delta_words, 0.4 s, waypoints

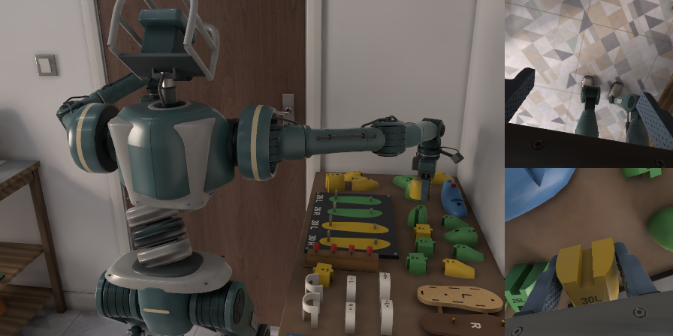R 512 655 1425, 0 100 0, -39 0 -92, 52. L -337 488 1666, 0 100 0, 98 0 -21, 110. Base. Camera 716, -1 36 93, 100 4 0

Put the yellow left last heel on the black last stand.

R left 42 up 62 near 16 ccw 2 close 13 L right 0 B500500500
